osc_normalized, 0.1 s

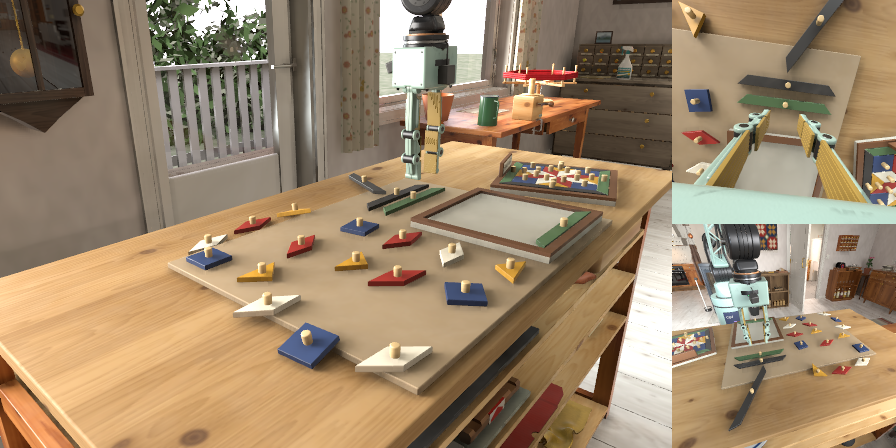R 741 190 928, -2 0 -100, -1 -100 0, 56. Camera 152 1123 1198, 63 -70 -35, -75 -67 -2

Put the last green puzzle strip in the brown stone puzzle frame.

[0.032, -0.001, -0.032, 0.000, 0.000, 0.000, 0.36]
